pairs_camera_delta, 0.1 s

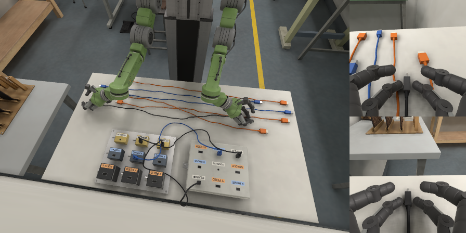R -462 -82 877, -85 14 51, 13 -88 45, 35, tips 18 -26 131, 18 26 131, -18 16 146, -18 -16 147. L 368 9 805, 84 44 31, -29 85 -44, 36, tips 18 26 130, 18 -26 131, -18 -16 147, -18 16 147. Base. Camera 1580, -3 -46 -89

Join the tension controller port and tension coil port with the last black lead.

R: position x=+0 y=+1 z=+3 rotation rx=+0.0 ry=+0.0 rz=-0.1 grip=+1 thumb thumb_x=+0 thumb_y=+0 thumb_z=+0 index index_x=+0 index_y=+1 index_z=+0 middle middle_x=+0 middle_y=+1 middle_z=+0 ring ring_x=+0 ring_y=+0 ring_z=+0 | L: position x=+1 y=+2 z=+3 rotation rx=+0.0 ry=+0.0 rz=+0.1 grip=+1 thumb thumb_x=+0 thumb_y=+0 thumb_z=+0 index index_x=+0 index_y=-1 index_z=+0 middle middle_x=+0 middle_y=+0 middle_z=+0 ring ring_x=+0 ring_y=+0 ring_z=+0 | base forward=+0 left=+0 turn_left=+0.0
